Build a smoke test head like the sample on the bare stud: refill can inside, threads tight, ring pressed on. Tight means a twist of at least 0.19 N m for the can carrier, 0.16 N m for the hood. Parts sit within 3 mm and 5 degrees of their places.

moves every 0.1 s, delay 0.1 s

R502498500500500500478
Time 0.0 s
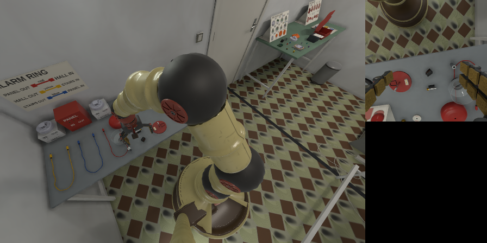C558 R439673330500600499411500455132e507537286

R508498504
R519498511500499501500
R530498518
R538497523501499500500
R542496526501498499500
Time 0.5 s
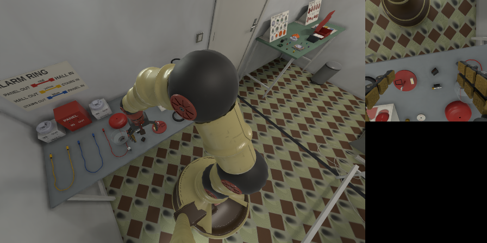C558 R449672336499600499411499454122e511536287

R543496527501498499500
R544497528501498499500
R544497528501498499500
R544497528501498499500
R544497528
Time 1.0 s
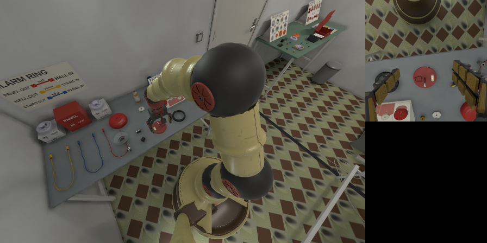C558 R471671351499600499413498450110e519534288

R544497528501498498500
R544497528
R545497529501498499500
R545497529501498499500
R545496528
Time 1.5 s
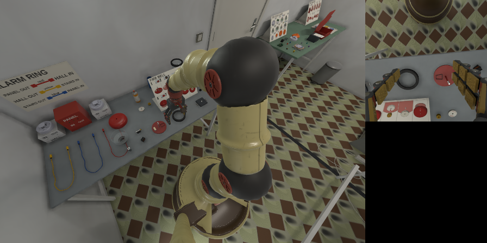C558 R495671366498600499415498447110e526534292

R544496528501498498500
R544497528
R544498528500498498500
R543497528500498499500
R542497527501498499500
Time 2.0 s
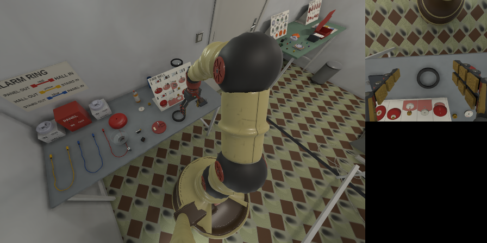C558 R518670382499600499417498444110e531536300

R538497523
R531497519501499498500
R520498513
hold
hold
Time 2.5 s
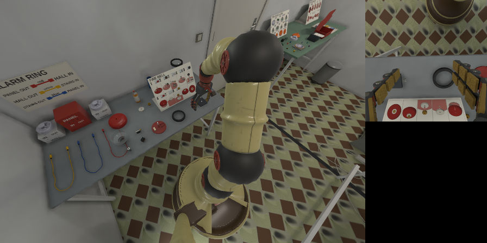C558 R534669392499600499418499442110e535538307

R499498498
hold
hold
hold
R500497498
hold
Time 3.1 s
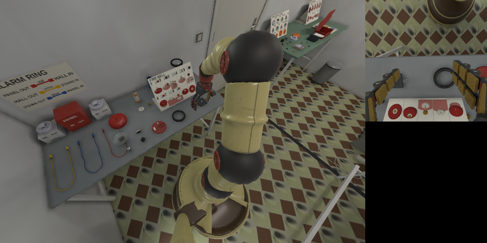C558 R534669392500600500418500442110e536538307

hold
hold
hold
B502500500
B506500500
B512500500
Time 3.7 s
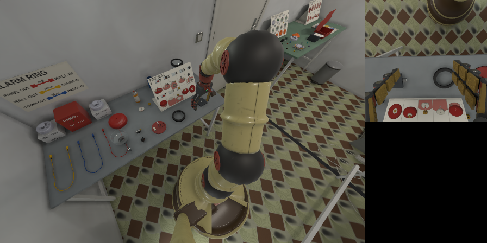C558 R534669392500600500418500442110e535538307

B519500500
B525500500
R499499500 B529500500
B533500500
B537500500
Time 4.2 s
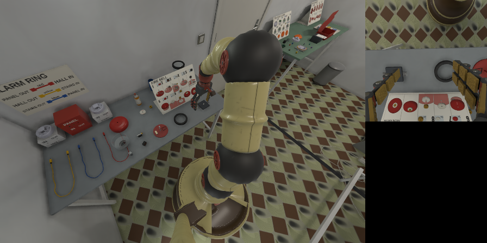C558 R533669392500600500418500442110e535538308

B539500500
B540500500
B541500499
B540500499
B538500500
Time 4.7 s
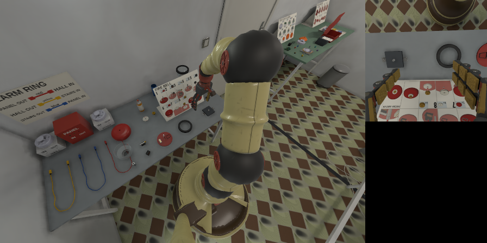C558 R534669392500600500418500442110e536538307

B536500500
B532500500
B527500500
B522500500
B516500500
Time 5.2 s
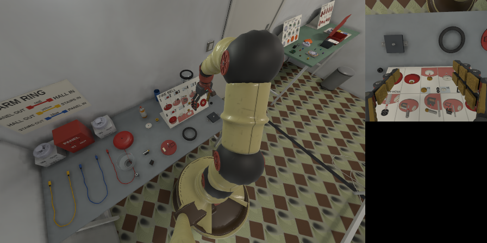C558 R534669391500600500418500442110e536538306

B510500500
hold
hold
R499497499500500500490
R495490502
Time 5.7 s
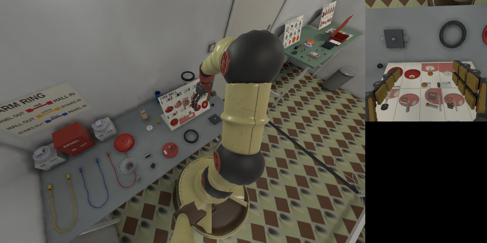C558 R534669391500600500418500442110e536538306

R490483507
R480479513500499500500
R471477519
R464479524
R460482526
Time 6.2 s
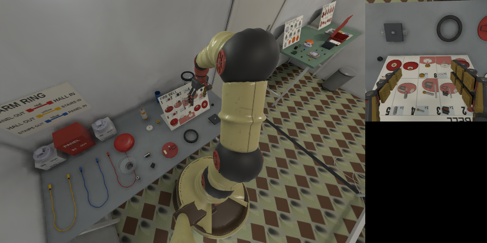C558 R525660397501600500419500442100e533538308

R459485527501499501500
R459488528
R458491528500499501500
R458494528
R458496528501499501500
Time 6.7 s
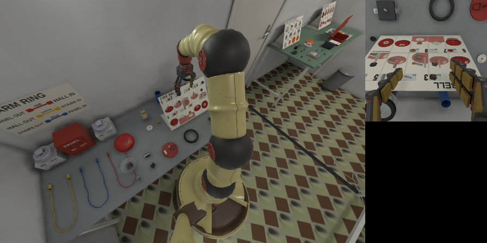C558 R503653413501600499419500441100e525543319

R458499528
R458501528501499501500
R458505527
R459509527501499501500
R460514527
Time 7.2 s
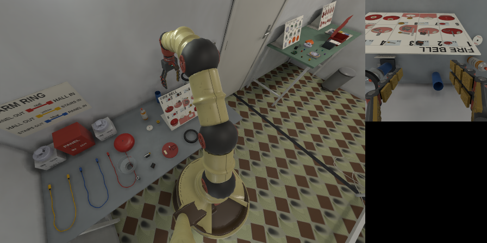C558 R480654429500600499420500440100e513554334

R462518526501499501500
R464523525
R467528523501499501500
R471534520
R475539517501499501500
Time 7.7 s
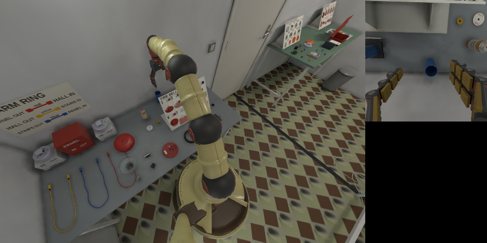C558 R460665443500600499421500438100e501575349

R480543513
R487545509502499501500
R492545506
R496539503501499501500
R500531501
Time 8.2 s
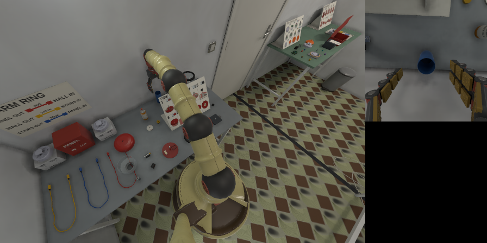C558 R449689450500600500422500437100e494595357

R502517499
R502504499
hold
hold
hold
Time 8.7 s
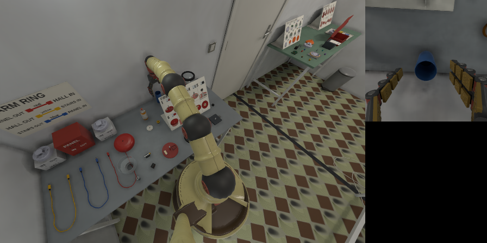C558 R448698451500600500423500437100e493600359

hold
hold
R502498499
hold
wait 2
R500504501500500500460
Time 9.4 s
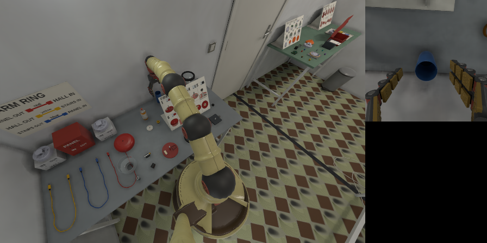C558 R449698451500600500423500437100e493600359

R499510502500500500460
R499515501500500500460
R501516499
R502514498
R502510498
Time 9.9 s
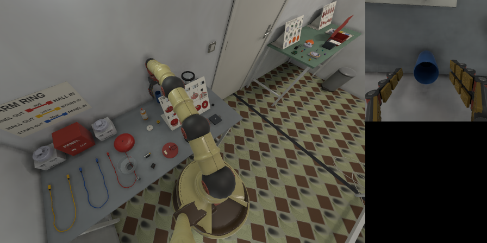C558 R448705452500600500422500437099e492605360

R501504499500500500460
R501500499500500500460
R501498499501500500465
hold
hold
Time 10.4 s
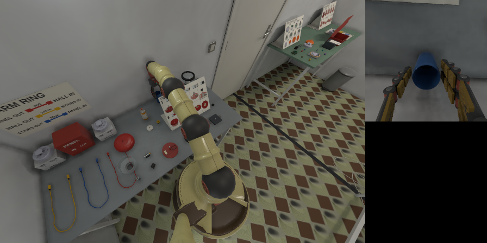C558 R448708452500600500422500437059e492607361

hold
R502487499499497500500
R502473499499495500500
R503458499500492500500
R505450497500488500500
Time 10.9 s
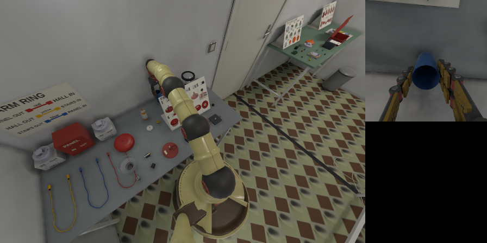C558 R448703452500600500425500434050e492605360

R507445496500486500500
R510445496499486500500
R514446496499486500500
R517447495500486500500
R522448494500486500500
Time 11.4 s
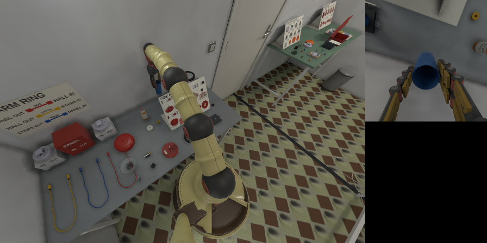C558 R452675451500600500444500417050e496589356

R526449492500486499500
R531453490499486499500
R535457489499486499500
R540462488499486500500
R543466486500486500500
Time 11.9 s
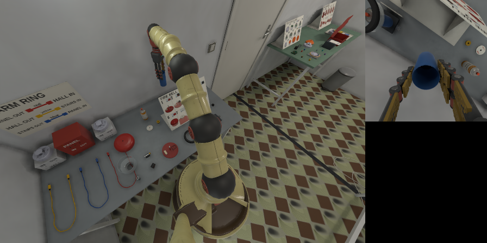C558 R468647446500600500471500404050e507568346

R546472484500486500500
R548477483499486499500
R550484482499486499500
R551489481499486499500
R552495480499486499500
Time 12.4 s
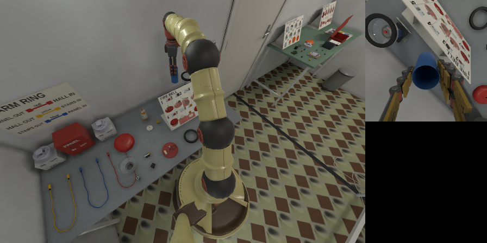C558 R491636439500600500495500400050e518555337

R551499479500486499500
R551503478500486499500
R550506478500485499500
R548511478499485499500
R547514478499486499500
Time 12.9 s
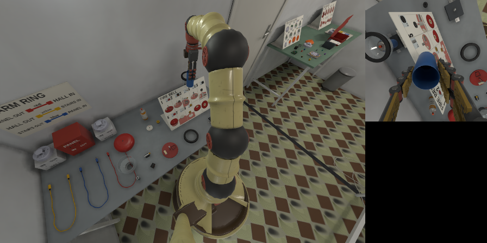C558 R518637428500600500523500403050e530545325

R546517478500486499500
R544520477500486499500
R543523476500486499500
R541525477500486499500
R539529478499486499500
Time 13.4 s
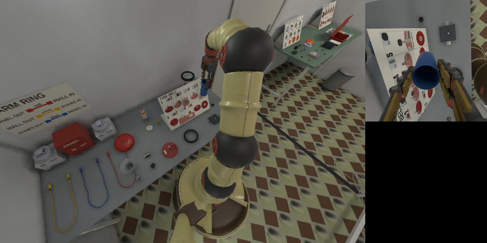C558 R543649416500600500548500412050e539541318

R537531479499485499500
R534535479500485500500
R531537480500486500500
R528540482500486499500
R524543484500486499500
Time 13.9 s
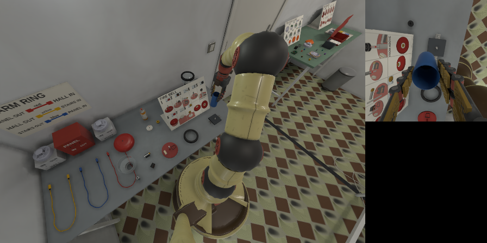C558 R563668405499600500571500429050e547543318

R518546487500486499500
R513547490500486499500
R508541493501488499500
R503532496501491500500
R500517497501495500500
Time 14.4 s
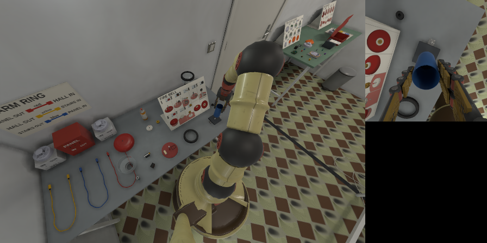C558 R572693400500600500587500450050e553552326

hold
hold
hold
hold
R499499500
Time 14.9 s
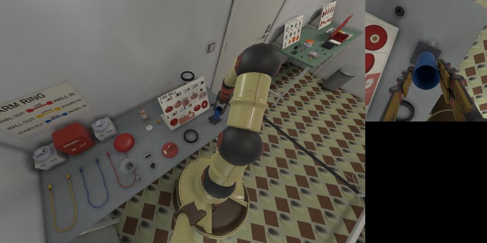C558 R573698399500600501589500454050e553554328

R498498499
hold
hold
hold
hold
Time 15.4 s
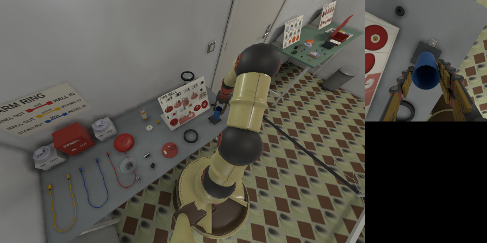C558 R572698399500600500589500454050e553554328

R499502499
R498506500
R498509499
R499509499
R500508499
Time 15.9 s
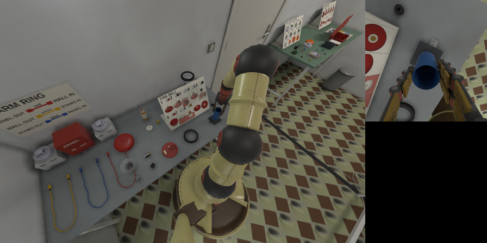C558 R572702399500600500589500454050e553556330

R500506499
hold
hold
R498500498500525500500
R499500498500550500500
